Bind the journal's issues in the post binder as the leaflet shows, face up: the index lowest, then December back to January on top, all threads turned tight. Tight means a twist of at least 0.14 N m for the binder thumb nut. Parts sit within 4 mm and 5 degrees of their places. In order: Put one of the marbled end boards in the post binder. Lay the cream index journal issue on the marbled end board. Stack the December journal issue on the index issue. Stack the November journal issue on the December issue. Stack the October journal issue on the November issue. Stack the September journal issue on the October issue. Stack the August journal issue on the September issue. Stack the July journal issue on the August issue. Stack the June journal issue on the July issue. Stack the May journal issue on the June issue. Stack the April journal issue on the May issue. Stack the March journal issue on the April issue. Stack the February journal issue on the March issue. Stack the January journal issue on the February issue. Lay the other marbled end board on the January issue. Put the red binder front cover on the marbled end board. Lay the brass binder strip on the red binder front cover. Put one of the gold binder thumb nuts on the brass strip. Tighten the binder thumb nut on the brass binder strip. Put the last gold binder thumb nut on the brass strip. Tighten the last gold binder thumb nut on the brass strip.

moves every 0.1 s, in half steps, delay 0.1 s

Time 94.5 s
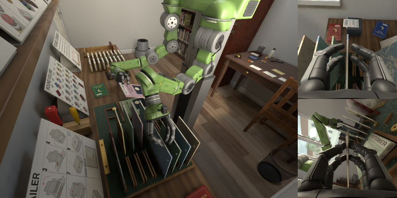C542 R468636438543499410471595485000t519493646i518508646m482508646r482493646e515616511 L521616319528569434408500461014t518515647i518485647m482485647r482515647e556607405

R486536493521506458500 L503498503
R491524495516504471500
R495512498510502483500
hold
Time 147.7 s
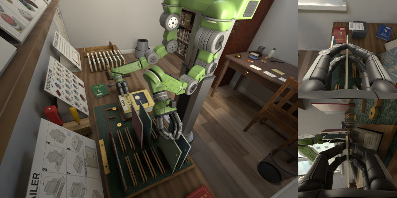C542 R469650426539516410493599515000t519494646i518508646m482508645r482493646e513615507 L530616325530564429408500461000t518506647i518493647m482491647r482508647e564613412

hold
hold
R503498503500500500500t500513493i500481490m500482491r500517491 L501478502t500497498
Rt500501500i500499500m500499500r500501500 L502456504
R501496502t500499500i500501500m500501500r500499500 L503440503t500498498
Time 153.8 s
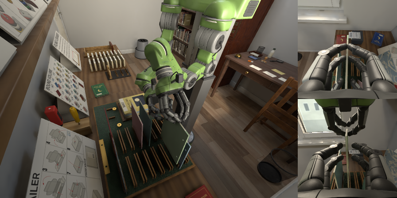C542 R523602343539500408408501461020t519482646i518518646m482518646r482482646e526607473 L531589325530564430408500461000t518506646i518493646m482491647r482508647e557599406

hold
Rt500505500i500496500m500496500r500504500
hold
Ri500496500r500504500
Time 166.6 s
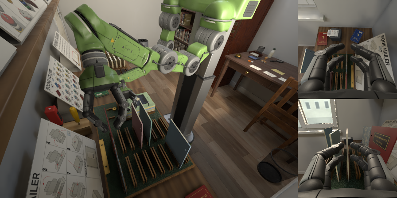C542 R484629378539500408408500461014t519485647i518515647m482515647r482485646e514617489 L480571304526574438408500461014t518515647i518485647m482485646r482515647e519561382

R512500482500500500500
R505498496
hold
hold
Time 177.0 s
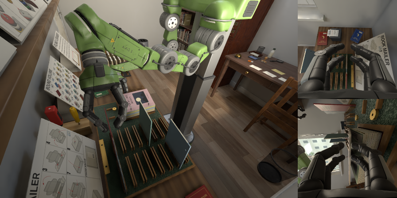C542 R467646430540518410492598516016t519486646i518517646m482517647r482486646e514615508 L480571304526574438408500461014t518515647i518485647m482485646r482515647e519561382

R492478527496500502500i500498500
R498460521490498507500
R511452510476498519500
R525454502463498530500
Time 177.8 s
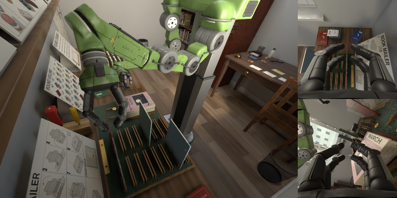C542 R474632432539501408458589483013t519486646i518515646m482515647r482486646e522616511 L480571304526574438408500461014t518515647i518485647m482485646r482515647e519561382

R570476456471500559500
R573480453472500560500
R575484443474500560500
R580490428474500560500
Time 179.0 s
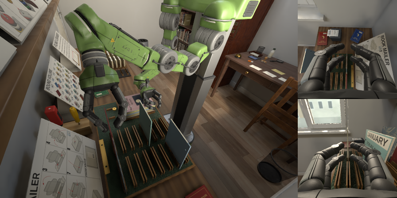C542 R519628380540499408408500460013t519486646i518515647m482515647r482486646e535623505 L480571304526574438408500461014t518515647i518485647m482485646r482515647e519561382

R548500391502502499500
R542500407
R535500426
R526498440
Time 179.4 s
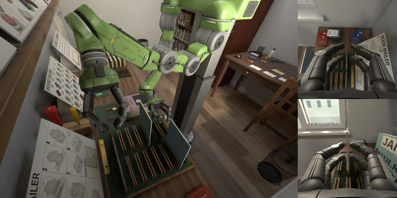C542 R529629358540499408408500460013t519486646i518515647m482515647r482486646e531621489 L480571304526574438408500461014t518515647i518485647m482485646r482515647e519561382

R520498452
R516498462
R511500480
hold
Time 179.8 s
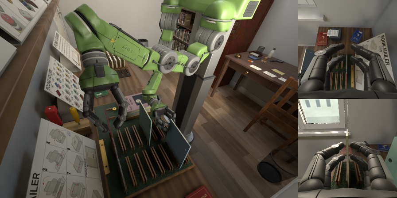C542 R533629348539500408408500461013t519486646i518515647m482515647r482486646e531618480 L480571304526574438408500461014t518515647i518485647m482485646r482515647e519561382

hold
hold
hold
hold
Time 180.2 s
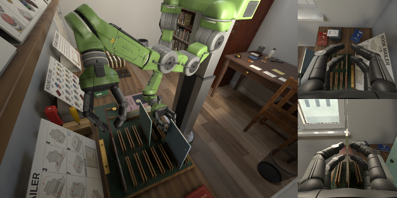C542 R533629348539500408408500461013t519486646i518515647m482515647r482486646e531618479 L480571304526574438408500461014t518515647i518485647m482485646r482515647e519561382

hold
R499498503
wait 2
R502498504
Rt500503500i500497500m500497500r500502500
Rt500505500i500495500m500495500r500505500
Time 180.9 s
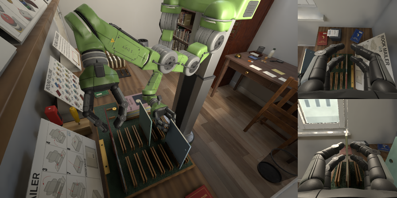C542 R533629348539500408408500461013t519486646i518515647m482515647r482486646e530618479 L480571304526574438408500461014t518515647i518485647m482485646r482515647e519561382

Rm500494500
Rt500505500i500495500m500494500r500505500
Rt500505500i500495500m500494500r500505500
Rt499500500i500495500m500499500r500505500
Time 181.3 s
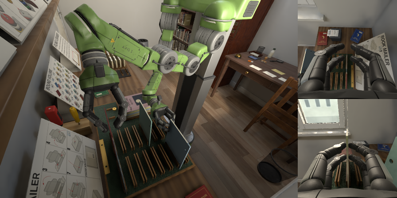C542 R533629348539500408408500461003t519491647i518510647m482510647r482490647e531618479 L480571304526574438408500461014t518515647i518485647m482485646r482515647e519561382

Rt500505498i500493497m500492496r500506497
Rt500514492i500480489m500478488r500520489
Rt500523487i500469480m500467479r500531480
Rt500525485i500466477m500465476r500534477
Ri500467478m500466477
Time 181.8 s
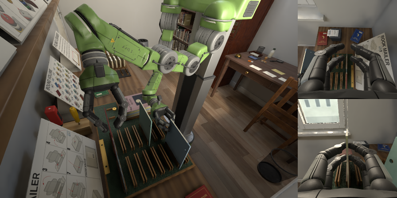C542 R533629348539500408408500461000t518493646i518507646m482507646r482492646e530618479 L480571304526574438408500461014t518515647i518485647m482485646r482515647e519561382

Rr500533478
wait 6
R502494504
R499476512
R493454523
R481440550500498500500
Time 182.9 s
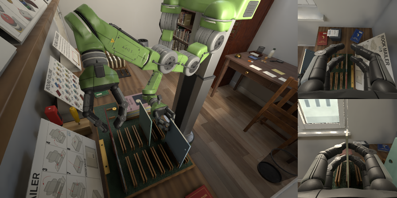C542 R533627348539500408408500461000t518493646i518507646m482507646r482493646e531618480 L480571304526574438408500461014t518515647i518485647m482485646r482515647e519561382

R467440578500496500500
R455454601500492500500
R446468616497488499500
R444478621497486499500
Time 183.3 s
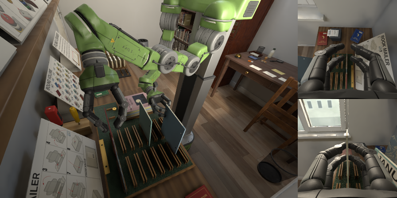C542 R526616362541501409409500459000t518493646i518507646m482507646r482493646e531618491 L480571304526574438408500461014t518515647i518485647m482485646r482515647e519561382

R443480619497484499500
R443482619500484500500
R441482620500486500500
R441482620497488499500
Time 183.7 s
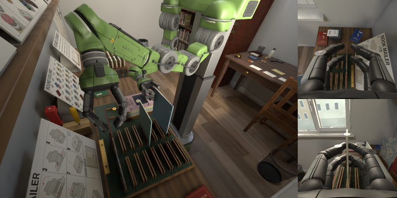C542 R514612387550501413413500450000t518493646i518507646m482507646r482493646e531619502 L480571304526574438408500461014t518515647i518485647m482485646r482515647e519561382

R439486619497488499500
R433490617
R428494615
R428496615
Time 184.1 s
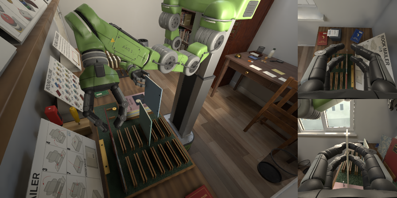C542 R501610412555501417417500445000t518493646i518507646m482507646r482493646e530619508 L480571304526574438408500461014t518515647i518485647m482485646r482515647e519561382

R427498613499498498500
R430500603503500492500
R434504588509502481500
R449512553520504465500m500467479
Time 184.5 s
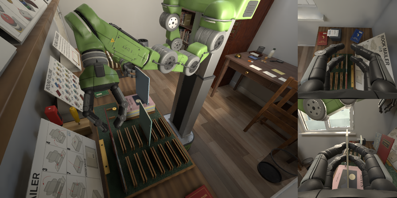C542 R486610435555500417417503445000t518493646i518507646m482507646r482493646e525617511 L480571304526574438408500461014t518515647i518485647m482485646r482515647e519561382

R465520520528506450500
R475522502532508444500
R476524500532508444500
R477530497532508444500
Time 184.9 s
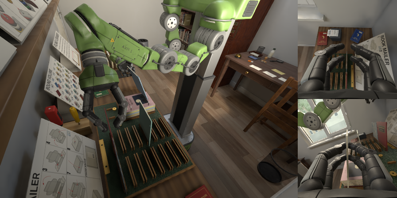C542 R477613441551499414421539452000t518493646i518507646m482507646r482493646e521616512 L480571304526574438408500461014t518515647i518485647m482485646r482515647e519561382

R476538495531508442500
R476548495531508442500
R478556494531508442500
R479564492530508443500
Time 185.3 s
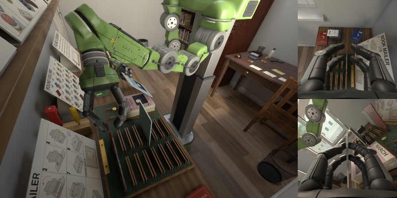C542 R472622440546499411444577470000t518493646i518507646m482507646r482493646e518616512 L480571304526574438408500461014t518515647i518485647m482485646r482515647e519561382

R480570489527508442500
R483570490526506445500
R483562492524506450500
R487546495519506463500
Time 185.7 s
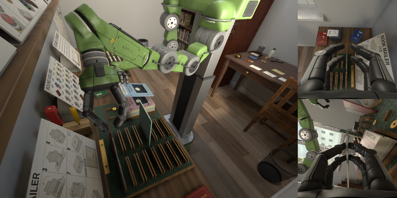C542 R467636437542499409480597489000t518493646i518507646m482507646r482493646e514616510 L480571304526574438408500461014t518515647i518485647m482485646r482515647e519561382

R492530497513504475500
R497514499508502488500
hold
hold
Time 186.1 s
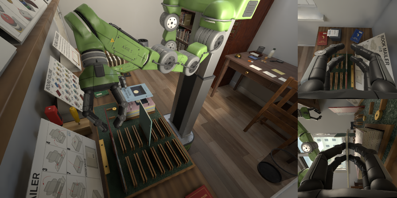C542 R465644436539500408500600500000t518493646i518507646m482507646r482493646e511617510 L480571304526574438408500461014t518515647i518485647m482485646r482515647e519561382

hold
hold
hold
R510498483
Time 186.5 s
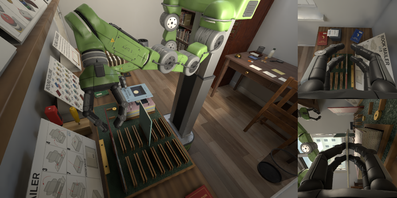C542 R465644436539501408500600500000t518493646i518507646m482507646r482493646e511617510 L480571304526574438408500461014t518515647i518485647m482485646r482515647e519561382

R517496464500498500500
R520498456
R518500461
R512506477502500499500
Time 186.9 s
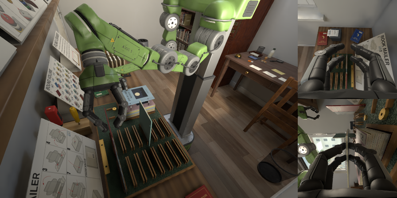C542 R467644429540501408499600501000t518493646i518507646m482507646r482493646e512617508 L480571304526574438408500461014t518515647i518485647m482485646r482515647e519561382

R506510493
R503512501503500501500
R503510503505500502500
R503502501511500506500
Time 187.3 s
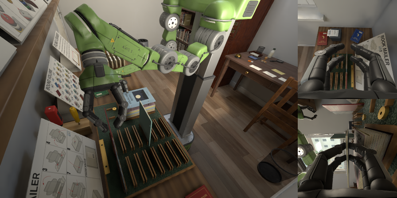C542 R469646427540503409499600503000t518493646i518507646m482507646r482493646e512617507 L480571304526574438408500461014t518515647i518485647m482485646r482515647e519561382

R502496499517500508500
R502494499517500508500
R502496499513500505500
R503496501508500503500
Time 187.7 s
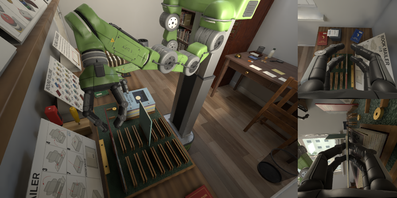C542 R469646427540515409494599513000t519493646i518507646m482507646r482493646e514616507 L480571304526574438408500461014t518515647i518485647m482485646r482515647e519561382

R501498502
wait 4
R503498501
hold
hold
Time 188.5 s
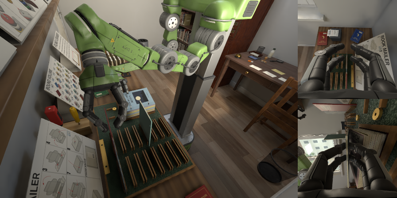C542 R469646426540517410493598516000t519493646i518507646m482507646r482493646e515616507 L480571304526574438408500461014t518515647i518485647m482485646r482515647e519561382

R503498503
hold
hold
Rt500513494i500482491m500482492r500518491
Rt500501500i500499500m500499500r500501500
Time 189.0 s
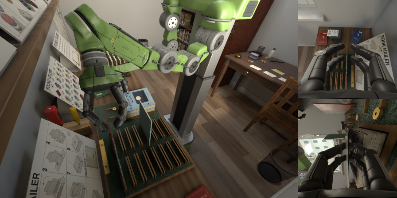C542 R469646426540517410493598516000t519493646i518507646m482507646r482493646e515616507 L480571304526574438408500461014t518515647i518485647m482485646r482515647e519561382

Rt500499500i500501500m500501500r500499500
Rt500499500i500501500m500501500r500499500
Rt500498499i500501499m500501499r500499499
Rt500498499i500502499m500502499r500498499
Rt500495500i500505500m500505500r500495500
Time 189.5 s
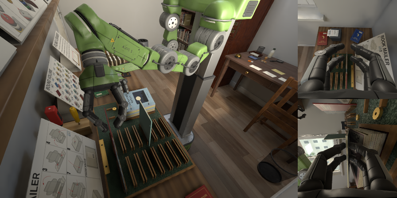C542 R469646426540517410493599516004t519490646i518510646m482510647r482490646e515616507 L480571304526574438408500461014t518515647i518485647m482485646r482515647e519561382

Ri500505500m500506500
Rm500506500
hold
R503500501i500503501
R503498501m500505501
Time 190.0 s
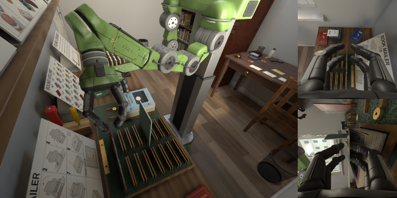C542 R469646426540517410493599516013t518485646i518514646m482514646r482486646e515616507 L480571304526574438408500461014t518515647i518485647m482485646r482515647e519561382

R501496502
R502494504i500502501
R499494512m500503501
R493496523
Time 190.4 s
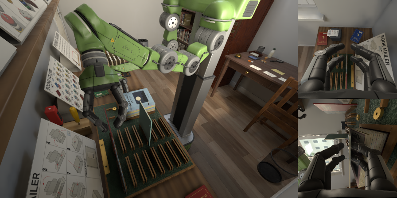C542 R469645427540517410493598516015t518485647i518517647m482517646r482485646e515616507 L480571304526574438408500461014t518515647i518485647m482485646r482515647e519561382

R487498530m500498500
R487498534i500498499m500497500
R490486531499500503500
R493466523495500504500i500498499m500498500
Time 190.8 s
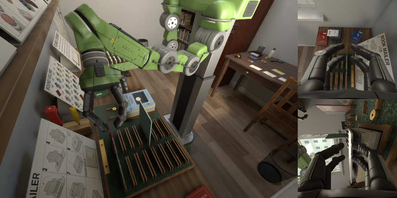C542 R466645432540517410493599516016t518485647i518517647m482517647r482485646e514615509 L480571304526574438408500461014t518515647i518485647m482485646r482515647e519561382

R499454513483498512500
R505452502467498525500i500499500
R515458489459496536500
R520464476458496545500
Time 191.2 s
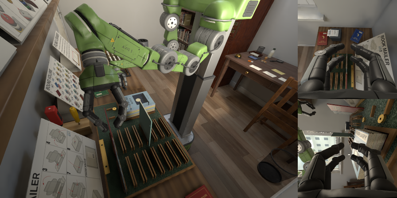C542 R466637435539510408483599504014t518485647i518516646m482515647r482485646e515615510 L480571304526574438408500461014t518515647i518485647m482485646r482515647e519561382

R526468465462498554500
R533474455469500558500
R538478446471500559500
R538482442474500560500
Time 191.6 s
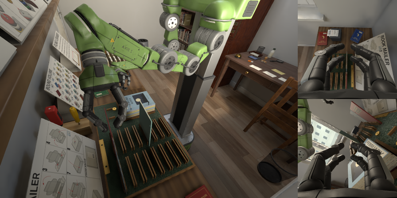C542 R471630427539500408449583479014t518485647i518515647m482515647r482485646e519617509 L480571304526574438408500461014t518515647i518485647m482485646r482515647e519561382

R541486434474500560500
R547490423474500560500
R553496407474500560500
R557502396474500560500
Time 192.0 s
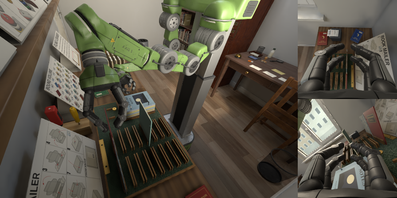C542 R479627413539500408420549466014t518485647i518515647m482515647r482485646e523620506 L480571304526574438408500461014t518515647i518485647m482485646r482515647e519561382

R556506394478500554500
R551508403481502546500
R543506420486502532500
R534504437493500518500
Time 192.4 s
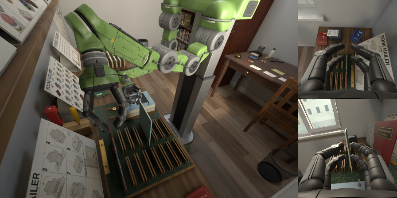C542 R490628391540500408409509460014t518485647i518515647m482515647r482485646e523621500 L480571304526574438408500461014t518515647i518485647m482485646r482515647e519561382

R526500449497500508500
R519498459
R514498472
R508498488
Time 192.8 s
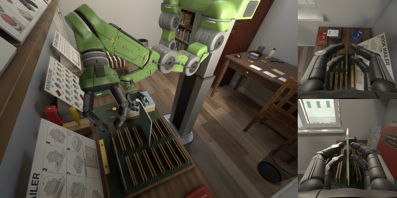C542 R496629379540500408408500460014t518485647i518515647m482515647r482485646e522621494 L480571304526574438408500461014t518515647i518485647m482485646r482515647e519561382

hold
hold
hold
hold
hold
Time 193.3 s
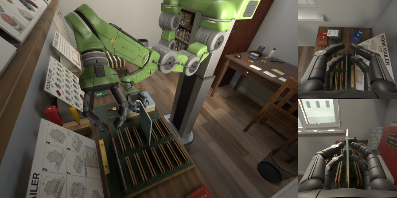C542 R497629377540500408408500460014t518485647i518515647m482515647r482485646e522621493 L480571304526574438408500461014t518515647i518485647m482485646r482515647e519561382

R499498503
hold
R500498504
hold
hold
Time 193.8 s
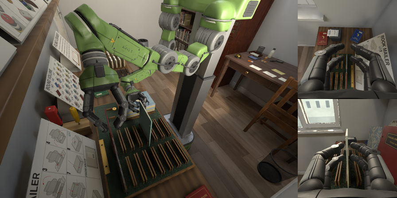C542 R496629377540500408408500460014t518485647i518515647m482515647r482485646e522621493 L480571304526574438408500461014t518515647i518485647m482485646r482515647e519561382

Rt500503500i500497500m500497500r500502500
Rt500505500i500495500m500495500r500504500
Ri500495500m500495500
Rt500505500i500495500m500495500r500505500
Rt500505500i500495500m500495500r500505500
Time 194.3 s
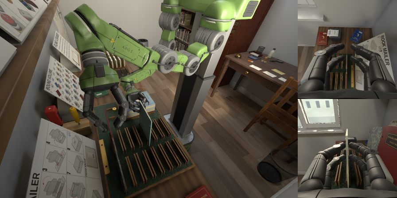C542 R496629377540500408408500460005t519490647i518511647m482511647r482489646e522621493 L480571304526574438408500461014t518515647i518485647m482485646r482515647e519561382

Rt500505500i500495500m500495500
Rt500499500i500499500m500499500r500502500
Rt500510495i500485493m500485493r500513494
Rt500519489i500472484m500473484r500526485
Rt500526484i500464476m500465476r500535477
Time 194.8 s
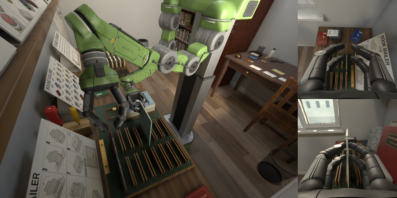C542 R496629377540500408408500460000t519492647i518508647m482508647r482492647e522621493 L480571304526574438408500461014t518515647i518485647m482485646r482515647e519561382

Ri500466477
Rr500533478
hold
Rt500524486
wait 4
R502494504
R498478510
R494456520
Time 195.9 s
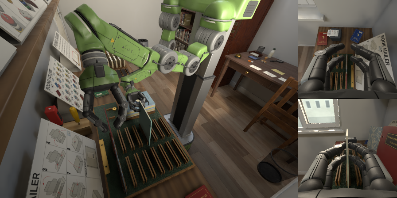C542 R496628377540500408408500460000t518493646i518507646m482507646r482493646e522621493 L480571304526574438408500461014t518515647i518485647m482485646r482515647e519561382

R485436540
R478428560 L502500505
R469426579 L502518505
R464434592 L502542504
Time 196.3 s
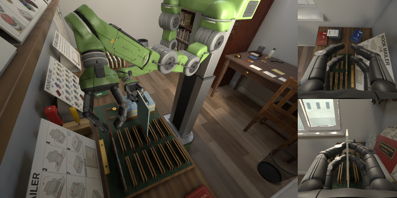C542 R492616386539501408408500461000t519493646i518508646m482507646r482493646e523620497 L480571304526574438408500461014t518515647i518485647m482485646r482515647e519561382

R458458604 L502572504
R453482611 L502594504
R450496616 L502610504
R451496618 L501610502
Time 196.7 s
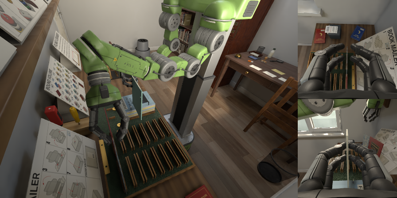C542 R483608408539501408408500461000t519493646i518508646m482507646r482493646e524619505 L480588304526574438408500461014t518515647i518485647m482485646r482515647e521571383

R453498617 L502596504
R453498612498498496500 L502576504
R461506589507498482500 L502558504
R468512562514500463500 L503550503
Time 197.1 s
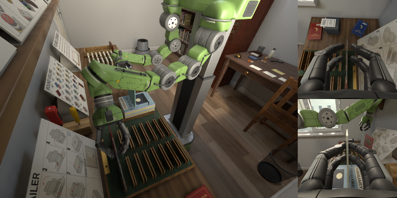C542 R473608431539500408408502461000t519493646i518507646m482507646r482493646e523618510 L480607304526574438408500461014t518515647i518485647m482485646r482515647e523584385

R480518533519500450500 L503540501
R489520514522498445500 L503534501
R491522504525498443500 L503518501
R493526503525500443500e488486499 Le500504500
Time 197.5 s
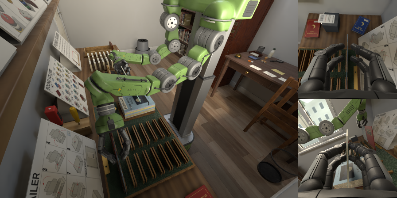C542 R469612437540500408416540464000t519493646i518507646m482507646r482493646e520617512 L480616304526574438408500461014t518515647i518485647m482485646r482515647e524589386

R493532503523500444500
R493542503523500444500 L502496504
R494552501525500443500
R495560498525500443500
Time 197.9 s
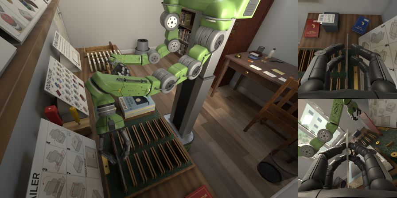C542 R467620438540500408441576474000t518493646i518507646m482507646r482493646e518615511 L480616304526574438408500461014t518515647i518485647m482485646r482515647e525590386

R495566498523500444500
R495570498524502446500
R497568497523502448500
R497560497521500454500
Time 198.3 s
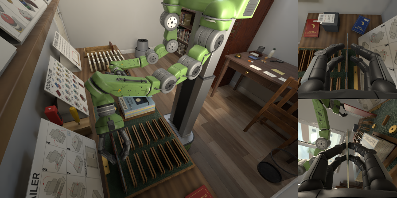C542 R465635437539500408477597490000t519493646i518507646m482507646r482493646e515616511 L480616304526574438408500461014t518515647i518485647m482485646r482515647e524590386

R499544498515500465500
R500528500512500477500
R500514500
hold
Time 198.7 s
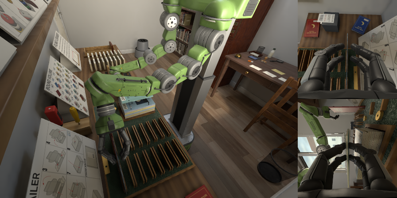C542 R465643436540500408500600500000t519493646i518507646m482507646r482493646e511616510 L480616304526574438408500461014t518515647i518485647m482485646r482515647e525590386

R503498501500500500500
hold
R504498498 Lt500497500i500503500m500502500r500497500
R508496483 Lt500495500i500505500m500504500r500495500
